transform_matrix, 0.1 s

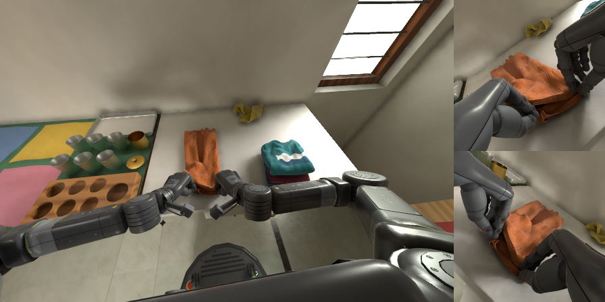R 344 -19 849, 16 25 -96, 94 27 23, 0, tips 16 37 125, 21 51 126, 6 53 126, -13 47 122, -27 49 109. L 357 80 849, 16 -24 -96, -94 27 -23, 0, tips 15 -45 123, 22 -49 125, 6 -52 126, -13 -47 121, -27 -49 110. Base. Head -8 48. Camera 87 -10 1382, 63 -9 -77, -14 -99 1
right matrix: -0.312 0.936 0.164 0.344 0.932 0.268 0.246 -0.019 0.186 0.229 -0.955 0.849; gripper: 0.000; thumb: 0.016 0.037 0.125; index: 0.021 0.051 0.126; middle: 0.006 0.053 0.126; ring: -0.013 0.047 0.122; little: -0.027 0.049 0.109
left matrix: -0.313 -0.936 0.160 0.357 -0.931 0.269 -0.245 0.080 0.186 -0.226 -0.956 0.849; gripper: 0.000; thumb: 0.015 -0.045 0.123; index: 0.022 -0.049 0.125; middle: 0.006 -0.052 0.126; ring: -0.013 -0.047 0.121; little: -0.027 -0.049 0.110
base: 0.000 0.000 0.000
head: -0.140 0.837

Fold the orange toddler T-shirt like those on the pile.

right matrix: -0.312 0.937 0.159 0.345 0.932 0.269 0.243 -0.020 0.185 0.224 -0.957 0.853; thumb: 0.021 0.081 0.098; index: 0.018 0.026 0.112; middle: 0.005 0.038 0.119
left matrix: -0.319 -0.936 0.150 0.357 -0.929 0.278 -0.246 0.080 0.188 -0.217 -0.958 0.852; thumb: 0.021 -0.084 0.098; index: 0.018 -0.025 0.112; middle: 0.005 -0.037 0.118
